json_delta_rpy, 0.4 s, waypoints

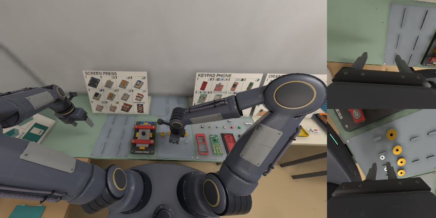R 303 -52 60, 0 0 -100, 98 -22 0, 28. L 336 455 141, -1 0 -100, 0 -100 0, 82. Base. Camera 47 4 664, 62 2 -79, 3 -100 0

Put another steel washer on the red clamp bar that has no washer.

{"right": {"position": {"x": 4.8, "y": -47.6, "z": -8.4}, "rotation": {"roll": -0.2, "pitch": 0.0, "yaw": 0.0}}, "left": {"position": {"x": -0.2, "y": -0.3, "z": 0.1}}}
